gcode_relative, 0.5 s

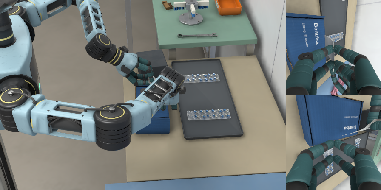R 541 -36 931, 11 56 -82, 16 81 57, 0, tips 18 -5 130, 19 8 130, -19 7 130, -19 -7 130. L 500 61 964, 75 -14 -65, 64 -13 76, 0, tips 19 6 130, 19 -5 130, -19 -5 130, -19 7 131. Base. Camera 227 -1233 1961, 15 76 -63, 98 -21 -3

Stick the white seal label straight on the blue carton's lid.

T1 G91 G1 X0.1 Y-0.3 Z0.1
T2 G91 G1 X0.0 Y-10.2 Z-1.3 A-0.4 B-0.2 C-0.2 S0.0
T2 M100 (thumb) 0.0 -1.0 -0.7
